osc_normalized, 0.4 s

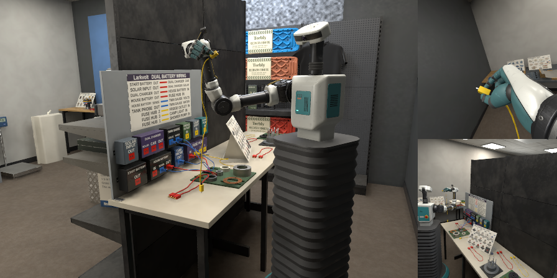R 491 -124 1524, -29 85 -43, 82 46 35, 5, tips 14 32 124, 16 58 125, 7 45 62, -10 43 56, -22 42 51. Base. Camera 1209 957 1453, -53 -82 -21, -84 54 -2

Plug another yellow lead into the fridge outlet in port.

[0.045, 0.015, 0.007, 0.014, -0.054, -0.024, 1.00, 0.000, 0.000, 0.000, 0.000, 0.000, 0.000, 0.000, 0.000, 0.000, 0.000, 0.000, 0.000, 0.000, 0.000, 0.000, 0.000, 0.000, 0.000]
